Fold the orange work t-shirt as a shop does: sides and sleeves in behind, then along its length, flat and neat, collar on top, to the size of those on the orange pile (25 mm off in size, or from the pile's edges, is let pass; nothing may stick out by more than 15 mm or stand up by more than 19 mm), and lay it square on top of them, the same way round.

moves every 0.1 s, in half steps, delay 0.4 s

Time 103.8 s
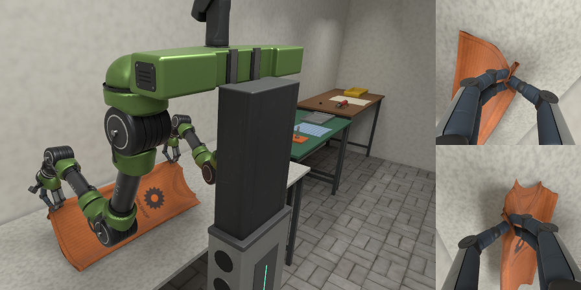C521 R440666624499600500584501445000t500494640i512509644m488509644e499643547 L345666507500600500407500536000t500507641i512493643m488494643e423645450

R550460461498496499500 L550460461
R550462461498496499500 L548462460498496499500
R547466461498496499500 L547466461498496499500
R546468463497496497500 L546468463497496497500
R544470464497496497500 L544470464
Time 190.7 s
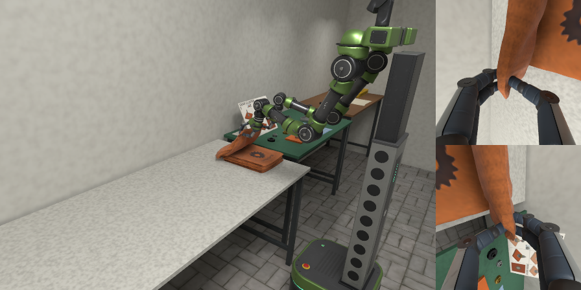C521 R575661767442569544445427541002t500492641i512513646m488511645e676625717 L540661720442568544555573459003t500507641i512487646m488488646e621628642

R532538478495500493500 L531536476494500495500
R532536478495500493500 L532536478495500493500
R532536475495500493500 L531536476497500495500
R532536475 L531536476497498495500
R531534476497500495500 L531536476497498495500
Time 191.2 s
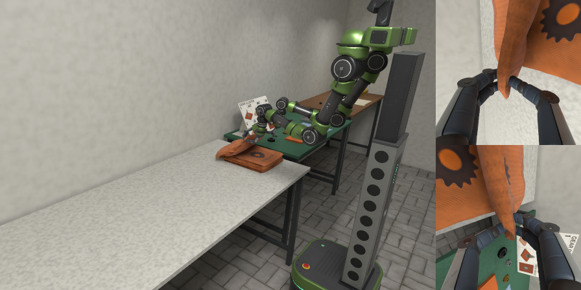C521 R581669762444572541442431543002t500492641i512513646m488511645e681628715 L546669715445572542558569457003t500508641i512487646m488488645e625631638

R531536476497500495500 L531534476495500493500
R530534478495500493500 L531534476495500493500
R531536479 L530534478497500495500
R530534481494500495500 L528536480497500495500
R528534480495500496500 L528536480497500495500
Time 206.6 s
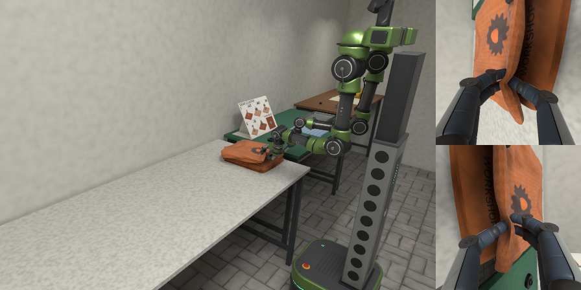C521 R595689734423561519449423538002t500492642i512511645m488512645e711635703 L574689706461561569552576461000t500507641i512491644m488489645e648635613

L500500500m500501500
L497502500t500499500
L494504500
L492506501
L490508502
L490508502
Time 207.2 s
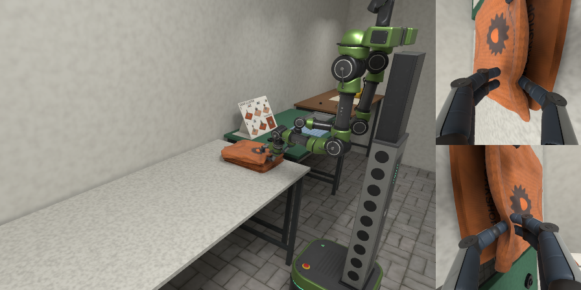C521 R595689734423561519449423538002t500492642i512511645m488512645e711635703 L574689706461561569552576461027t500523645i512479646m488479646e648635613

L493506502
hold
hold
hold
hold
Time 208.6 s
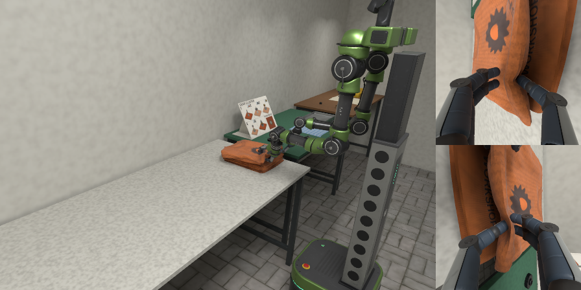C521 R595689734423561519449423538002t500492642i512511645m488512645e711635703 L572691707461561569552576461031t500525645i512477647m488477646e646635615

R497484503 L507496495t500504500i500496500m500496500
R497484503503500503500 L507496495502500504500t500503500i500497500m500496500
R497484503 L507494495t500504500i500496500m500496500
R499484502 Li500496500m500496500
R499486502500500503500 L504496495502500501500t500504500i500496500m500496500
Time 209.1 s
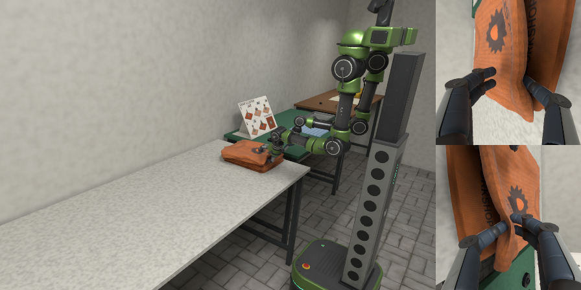C521 R594686735423560519449423538002t500492642i512511645m488512645e711635703 L573691706460560569551577462042t500530645i512471647m488471647e647635614

R499488502 L504496495502500501500t500504500i500496500m500496500
R499490502
L504498498
hold
R503498500
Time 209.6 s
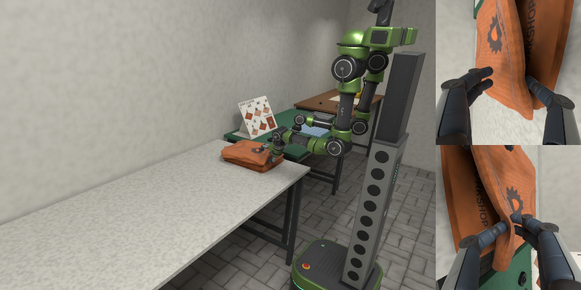C521 R594683736422559520450421537002t500492642i512511645m488512645e710635703 L574690705459559569550578463054t500536645i512465647m488465647e649635612

L501498498
hold
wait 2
L499498502
L496500505
L492500506
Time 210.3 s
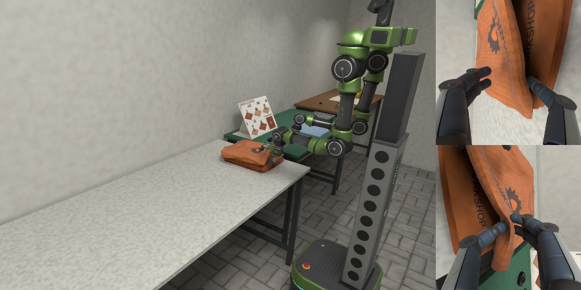C521 R593682736421559520451421537002t500492642i512511645m488512645e710635703 L574690705458559569549579463058t500538645i512463647m488463647e649635612

L489502509
L487502509
L488502511
L489500509
L492502506t500497500i500503500m500503500
Lt500494500i500504500m500504500
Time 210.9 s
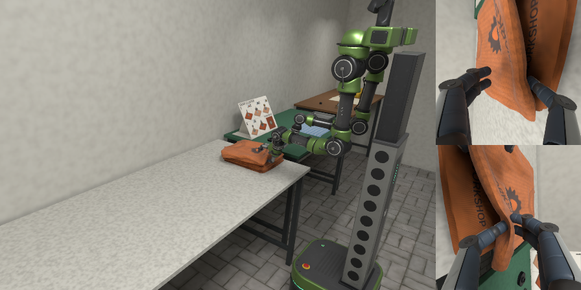C521 R593682736421559520451421537002t500492642i512511645m488512645e710635703 L572690706458559569549579463058t500538645i512463647m488463647e648635613

L501502498t500487498i500510499m500510499
Lt500477494i500518496m500518496
L507500495t500475492i500521495m500521495
L507500495t500502502i500500501m500500501
L507502495i500494503m500494503
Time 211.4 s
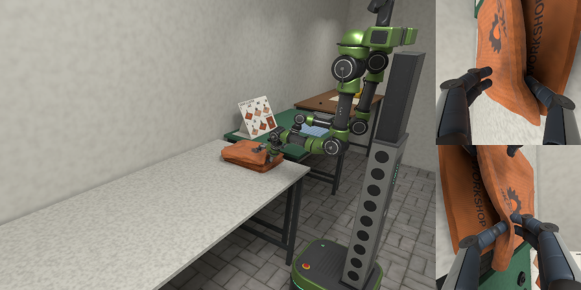C521 R593682736421559520451421537002t500492642i512511645m488512645e710635703 L570690708458559569549579463051t500534645i512466647m488466647e646635615

L507502495t500513505
L507502495t500503502i500498501m500498501
L507502495t500495500i500503500m500503500
Lt500497500i500503500m500503500
L505502497t500495499i500504500m500503500
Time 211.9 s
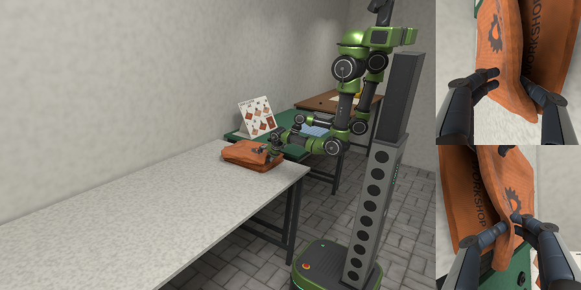C521 R593682736421559520451421537002t500492642i512511645m488512645e710635703 L571691707458559569549579463031t500524645i512476646m488476646e647635615

L505500497t500487495i500510497m500510497
L507502495t500497500i500504500m500504500
L505500494t500498500i500502500m500502500
L505502494t500491497i500508498m500508498
Lt500501501i500500501m500501501
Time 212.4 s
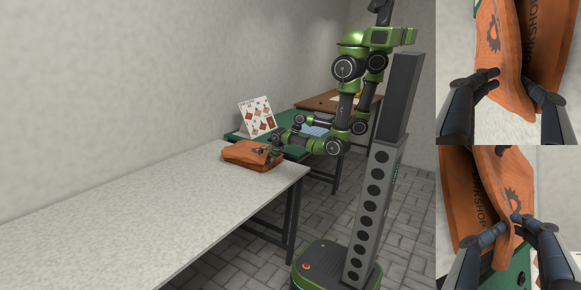C521 R593682736421559520451421537002t500492642i512511645m488512645e710635703 L572692707458559569549579463025t500521645i512479646m488478646e647635614

L505500497t500491497i500508498m500508498
L504500498t500484493i500514495m500514495
Lt500474485i500522490m500521490
Lt500478487i500519491m500520491
Lt500478486i500520490m500520490
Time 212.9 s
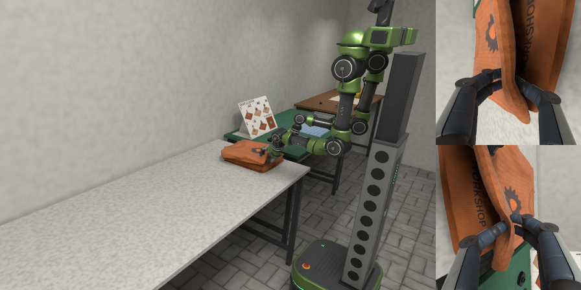C521 R593682736421559520451421537002t500492642i512511645m488512645e710635703 L573692706458559569549579463010t500513643i512486645m488485645e648635613

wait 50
R503500497t500508497m500491497 L500496500
R503504497t500502500i500497499m500496499 L499492502
R505506497t500492502i500505501m500504500 L497488503
R505508497t500489503i500507502m500506501 L497486503
R505510497t500484502i500513501m500512501 L495484503
R505510497t500492501i500506501m500505501 L495484503
R505512497t500491500i500508500m500508500 L493482505
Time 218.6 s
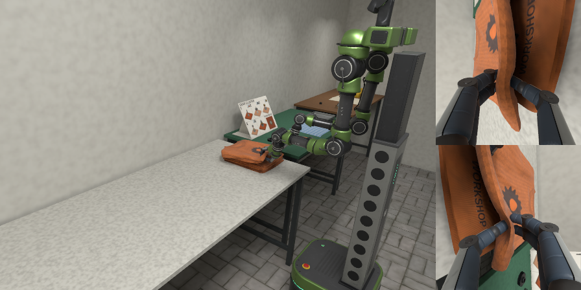C521 R594683736421559520451421537004t500490643i512512645m488512646e711635703 L573691706458559569549579463000t500507641i512490644m488490644e648635613

R507512495t500496500i500504500m500504500 L493480505
R507512495t500494500i500507500m500507500 L493480505
R507512495i500504500m500504500 L493480505
R507512495t500494500i500506500m500506500 L495482506
R507512495t500496500 L495482506
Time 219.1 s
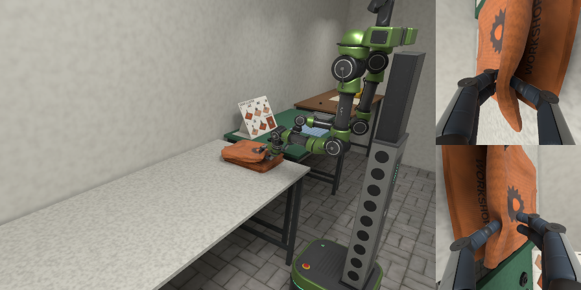C521 R594685735421559520451421537030t500475645i512523647m488523646e711635703 L571689707458559569549579463000t500507641i512490644m488490644e647635614

R507512495t500494500i500506500m500506500 L495484506
R505510497t500496500 L496484505
R505508497t500494500i500506500m500506500 L495486503502500501500
R504506498t500496500 L496488502
L499492502
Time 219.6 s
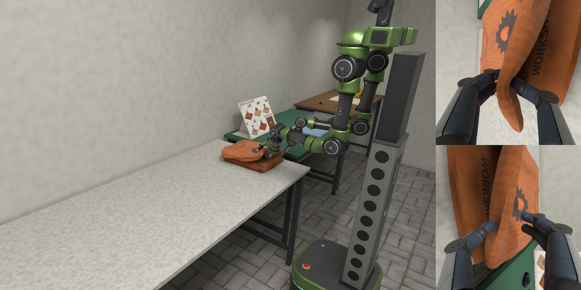C521 R595688734421559520451421537046t500468645i512531647m488531647e713635702 L570685709458559569549579463000t500507641i512490644m488490644e646635616

hold
hold
R501498498
hold
hold
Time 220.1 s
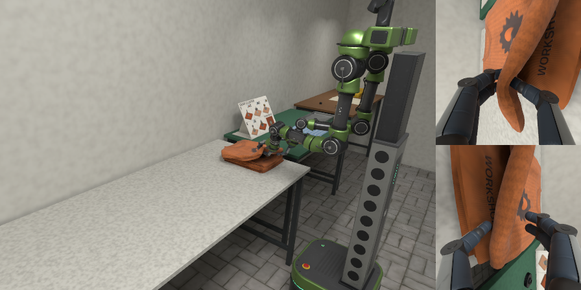C521 R596690734421559520451421537057t500462645i512536647m488536647e713635702 L569683709458558570549579463000t500507641i512490644m488490644e645635616

R499500502
R493500505
R491500508
R488500511
R488502511
R485502511502502501500 L501498498
R487500509
R489500509
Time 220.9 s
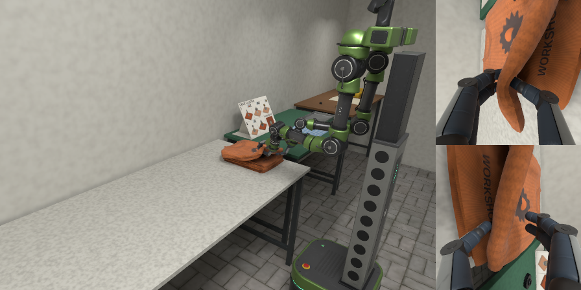C521 R594690735421559520451421537057t500462645i512536647m488537647e711635703 L569683709458558570549579463000t500507641i512490644m488490644e645635616

R496502505t500505500i500496500m500496500
R502502501t500512498i500491499m500491499
R505502497t500523494i500482496m500482496
R507502495t500526492i500479495m500479495
R505502494t500496502i500501501m500501501
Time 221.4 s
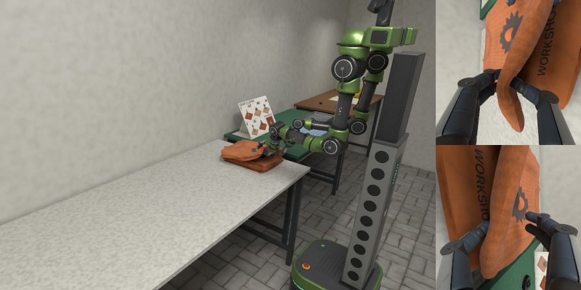C521 R592690737421558521451421537056t500463645i512536647m488536647e708635704 L569683709458558570549579463000t500507641i512490644m488490644e645635616

R505500494t500491505i500505503m500506503
R507500495t500488505m500507503
R507502495t500499501i500499501m500499501
R507502495t500504499i500497499
R507502495t500503500i500497500
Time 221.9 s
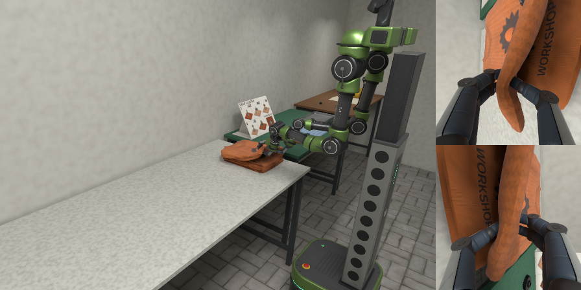C521 R592691737421558521451421537024t500481643i512522645m488522645e709635703 L569683709458558570549579463000t500507641i512490644m488490644e645635616

Rt500504499i500496499m500496499
R505502497t500513496i500489498m500489497
R505502494t500503501i500496501m500496501
R505502494t500501502i500498501m500498501
R507502495t500499502i500499501m500498501
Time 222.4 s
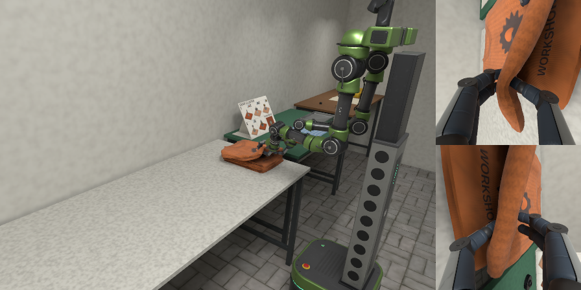C521 R593691736421558521451421537028t500477645i512523646m488523646e710635703 L569683709458558570549579463000t500507641i512490644m488490644e645635616

R507500495t500510496i500491497m500492497
R505500497t500522489i500482493m500483493
Rt500524488i500481492m500481492
Rt500515493i500488495m500488495
Rt500521489i500483493m500483493
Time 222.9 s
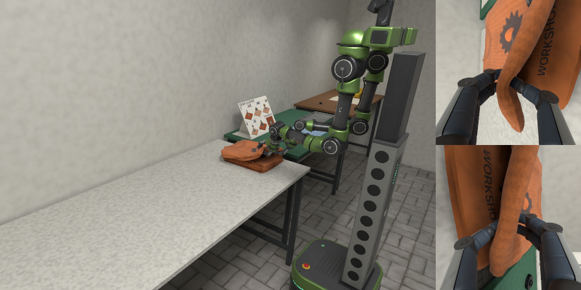C521 R594692735421558521451421537013t500485644i512515646m488515646e711635703 L569683709458558570549579463000t500507641i512490644m488490644e645635616

Rt500522488i500482492m500482492
Rt500524486i500480491m500480491
Rt500524485i500479490
Rm500479490
Rt500525485
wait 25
R496486505498498499500 L497490503
R488472511 L492482506498500499500
R480458517 L488476511
R476454519 L485474511
R475450520 L483470514
R473448522 L481468516
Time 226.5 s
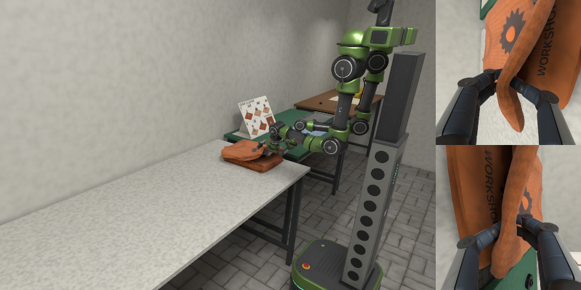C521 R594691735421558520451421537003t500490642i512510644m488511644e710635703 L568682710458558570549579463000t500507641i512490644m488490644e644635617

R472446523 L481466516
R472446523 L480466517
R471446525 L479464519503500500500
R469446526 L476462519
R466444527499500502500 L475460520504500501500
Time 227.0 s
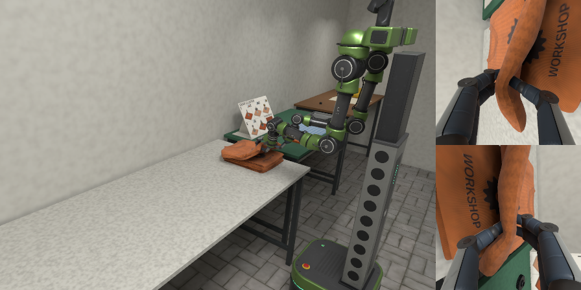C521 R589683739421559520451421537003t500490642i512510644m488511644e706635705 L565677712458559569549579463000t500507641i512490644m488490644e641635620

R465442528499500504500 L473460522504500501500
R464444527498500506500 L470456522506500500500
R466446527498500506500 L469454524506500500500
R466448527498500506500 L466450524507500498500
R466448527499500507500 L465450525508500499500
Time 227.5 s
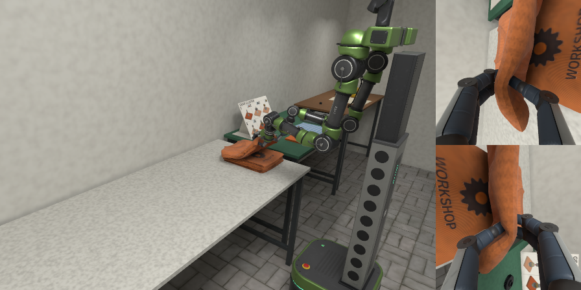C521 R583672745421559520451421537003t500490642i512510644m488511644e698634708 L560670716459558570549579464000t500507641i512490644m488490644e637635624

R464448527498500509500 L464448527508500499500
R462448528498500509500 L464448530507500501500
R461448530498502509500 L462448528507500501500
R461448530496502507500 L462448528508500499500
R462448528496500507500 L461448530508500499500
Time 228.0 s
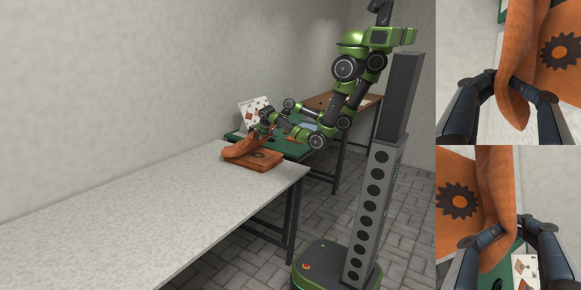C521 R575660751419556519454420538003t500490642i512510644m488511644e690631712 L553660721459555573550580467000t500507641i512490644m488490644e630633630

R461446530496500507500 L461448530508498499500
R461446530498500506500 L461444530508498499500
R461444530498500506500 L461444530508500499500
R461442530498500509500 L460440528508500499500
R461440530498500509500 L460440528
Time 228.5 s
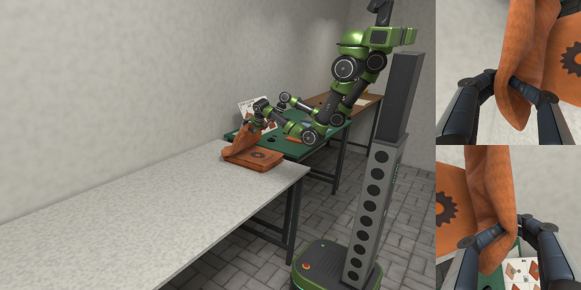C521 R565649758416551518459418540003t500490642i512510644m488511644e680627718 L544649729459551576550582472000t500507641i512490644m488490644e620630637

R461440530496502507500 L460440528507498498500
R461442530496502507500 L461440530507500498500
R461444530496502507500 L461444530508500499500
R461448530496500507500 L461446530508500499500
R460452531496500507500 L461454530508498499500
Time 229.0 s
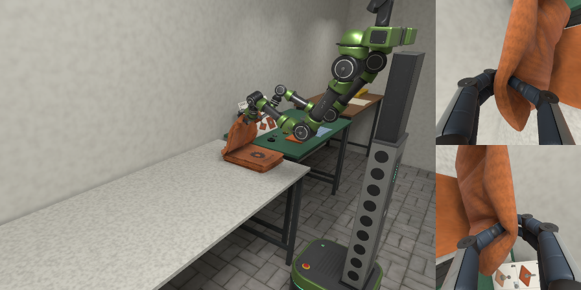C521 R557638763414547517463417542003t500491642i512510644m488511644e673623723 L536638734459547578551583477000t500507641i512490644m488490644e613626643

R460458531498500506500 L461458530508498499500
R460466531498502506500 L461466530
R461474530499502507500 L461474530507500501500
R461482530499502507500 L460482528
R461488530499500507500 L461488530507500501500
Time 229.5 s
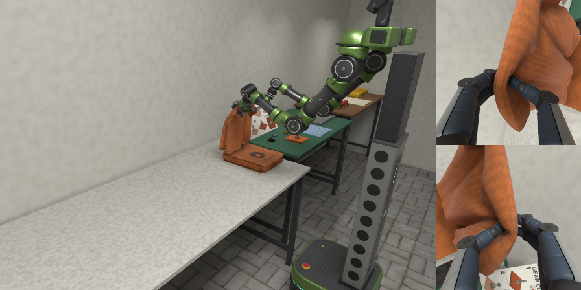C521 R548627770411543516467417544003t500491642i512510644m488511644e665616729 L527627741459543580552584481000t500507641i512490644m488490644e604619649

R461492530 L461490530
R463494531499500504500 L461494530504498501500
R463496531500502506500 L461494530506498502500
R463496531500502506500 L461496530
R464496530500502506500 L462496528504498501500
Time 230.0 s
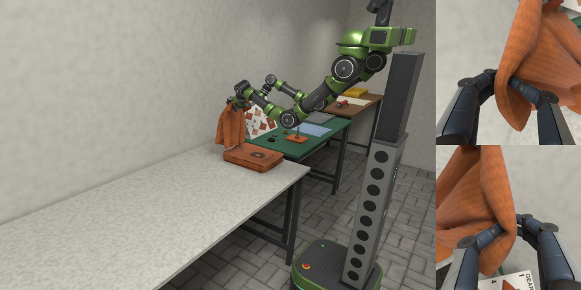C521 R539622777410540517471416545003t500491642i512510645m488511644e658608734 L518622748459539582552584485000t500507641i512490644m488490644e597613654

R465496528 L464496527504498501500t500478487
R468496525500502506500 L466496527504498501500
R470496522 L472496523503498503500
R481496516 L481496516
L493496508502500501500
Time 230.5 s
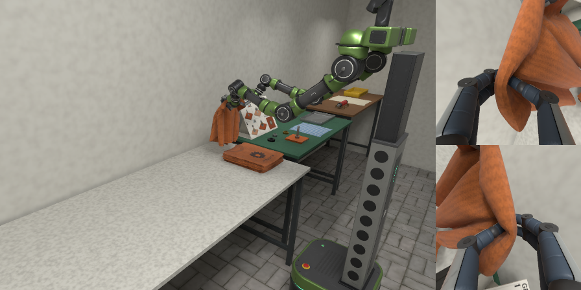C521 R530622784408536517475415546003t500491642i512510645m488511644e651600739 L509621755458536583551585489000t500507641i512490644m488490644e591606658

hold
hold
hold
hold
hold
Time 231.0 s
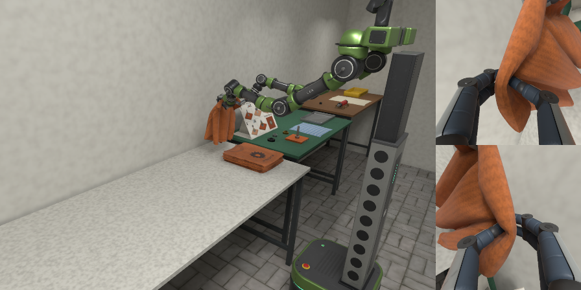C521 R524622788408534518477414546003t500491642i512510645m488511644e647592742 L503621759457534583550586491000t500507641i512490644m488490644e587600661

hold
hold
R505496497
L504496498
hold
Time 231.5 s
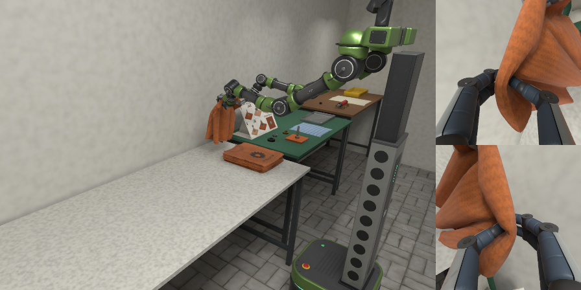C521 R524621788408534518477414546003t500491642i512510645m488511644e647592742 L503621759457534584550586491000t500507641i512490644m488490644e587599661

hold
hold
hold
hold
hold
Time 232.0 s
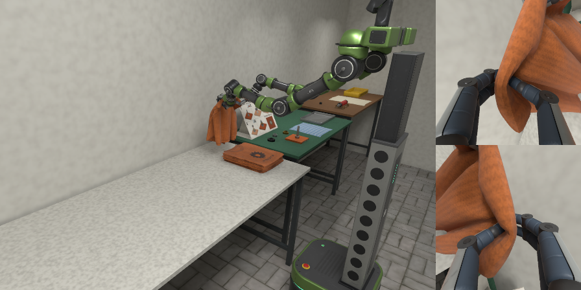C521 R525621788408534518477414546003t500491642i512510645m488511645e647592742 L503621759457534584550586491000t500507641i512490644m488490644e587599661

hold
hold
hold
hold
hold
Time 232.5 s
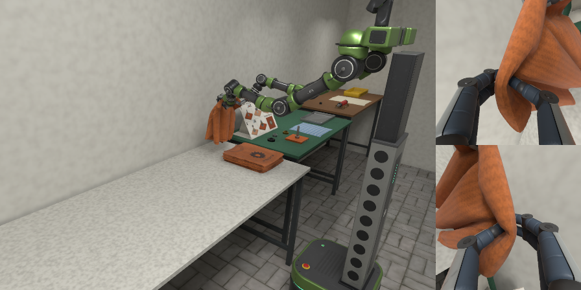C521 R524621788408534518477414546003t500491642i512510645m488511644e647592742 L503621759457534584550586491000t500507641i512490644m488490644e587599661

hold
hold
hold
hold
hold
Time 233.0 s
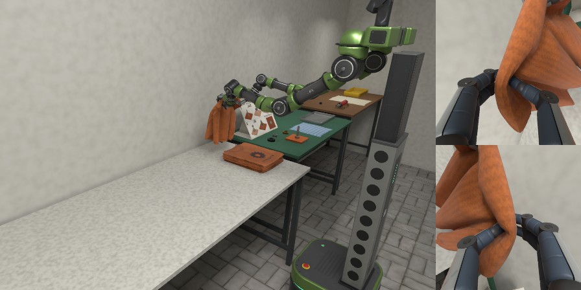C521 R524621788408534518477414546003t500491642i512510645m488511644e647592742 L503621759457534584550586491000t500507641i512490644m488490644e587599661

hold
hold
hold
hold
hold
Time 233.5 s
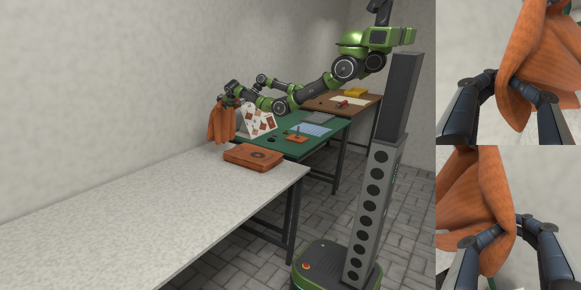C521 R524621788408534518477414546003t500491642i512510645m488511645e647592742 L503621759457534584550586491000t500507641i512490644m488490644e587599661

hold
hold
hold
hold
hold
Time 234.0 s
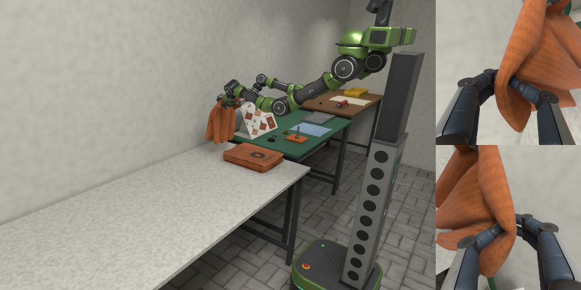C521 R524621788408534518477414546003t500491642i512510645m488511644e647592742 L503621759457534584550586491000t500507641i512490644m488490644e587599661

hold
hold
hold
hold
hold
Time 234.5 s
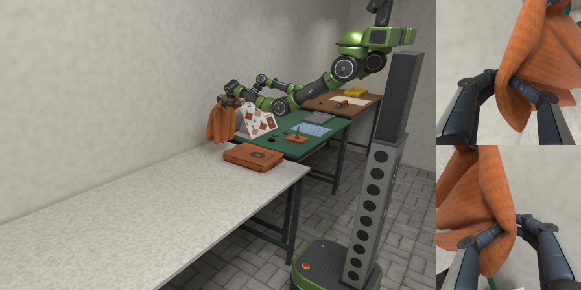C521 R524621788408534518477414546003t500491642i512510645m488511644e647592742 L503621759457534584550586491000t500507641i512490644m488490644e587599661

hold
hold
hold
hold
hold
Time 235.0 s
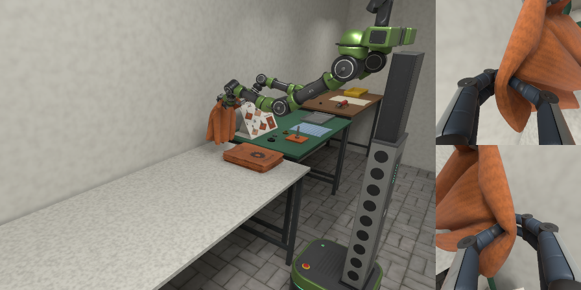C521 R524621788408534518477414546003t500491642i512510645m488511644e647592742 L503621759457534584550586491000t500507641i512490644m488490644e587599661

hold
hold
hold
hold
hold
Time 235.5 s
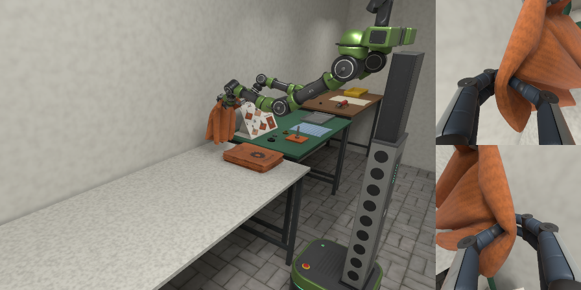C521 R524621788408534518477414546003t500491642i512510645m488511644e647592742 L503621759457534584550586491000t500507641i512490644m488490644e587599661

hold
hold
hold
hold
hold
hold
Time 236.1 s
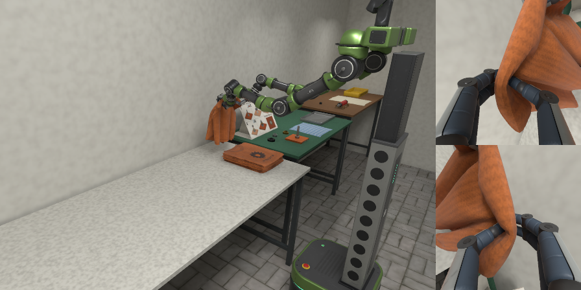C521 R524621788408534518477414546003t500491642i512510645m488511644e647592742 L503621759457534584550586491000t500507641i512490644m488490644e587599661

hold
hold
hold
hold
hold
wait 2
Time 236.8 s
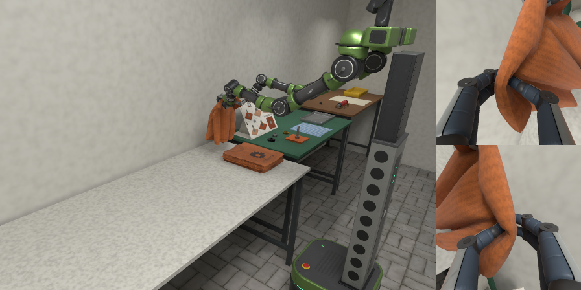C521 R524621788408534518477414546003t500491642i512510645m488511644e647592742 L503621759457534584550586491000t500507641i512489644m488490644e587599661

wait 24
Li500521490
hold
hold
hold
hold
hold
R505496497500500497500 L505498497497500500500
R508494497500500494500 L507496495493500499500
R510492495499500492500 L508496494490500496500
R511492494500500487500 L508492494487500497500
R512494492500500484500 L509494492485500495500
R512494492502500483500 L512492492483500496500
R512494492500500482500 L512492492481500494500
R512492492501500480500 L512492492480500496500
R512490492500500479500 L512492492478500494500
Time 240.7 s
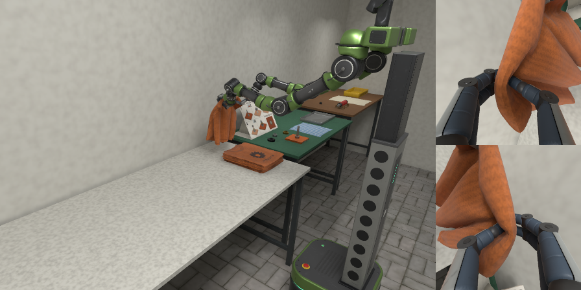C521 R526621788410539518472416546003t500491642i512510645m488511644e646591742 L504621758457539581552585486000t500507641i512490645m488490644e586598663

R513492491501500477500 L515494492478498494500
R513490491500502476500 L513492491478498494500
R515492489500502476500 L513492491478498494500
R513490491501502477500 L513490491478498494500
R513492491501502477500 L512490492478498494500
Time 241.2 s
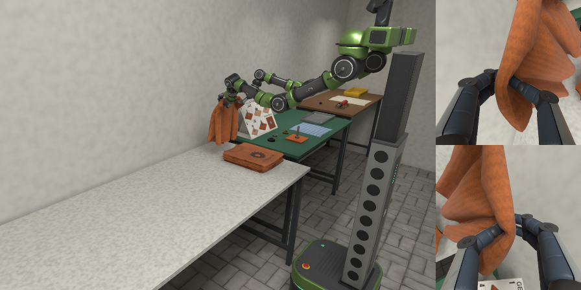C521 R527620786416552518460420545003t500491642i512510644m488511644e643586742 L506620757459552575555580474000t500507641i512490645m488490644e585594666

R512492492501502480500 L512492492478498494500
R513492491501502480500 L511492494480498496500m500520491
R513492491500502482500 L512492492483498496500
R511492491502502483500 L511492494483498496500m500520490
R512494492500502484500 L509494492485498495500t500477486
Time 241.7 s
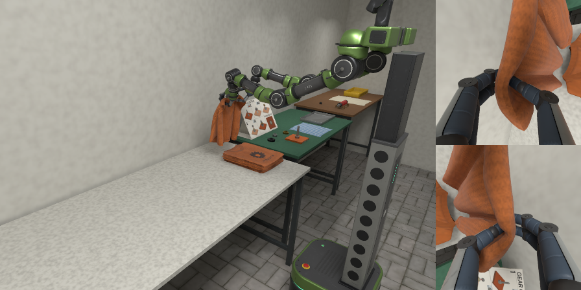C521 R529619785425564519449427545003t500490642i512510644m488511644e639580741 L508619755460564566558573464000t500507641i512490645m488490644e584590669

R511494494 L508494494489498498500m500520490
R510494495501500493500 L507496495493500499500
hold
hold
hold
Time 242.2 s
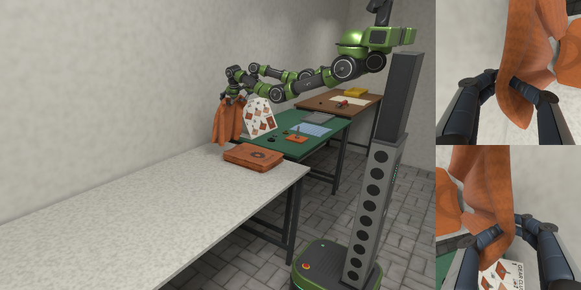C521 R531619784435573521441434546003t500490642i512510644m488511644e635571741 L509619754462573557561566456000t500507641i512490645m488490644e583584673

hold
hold
R508496497
R511496496
hold
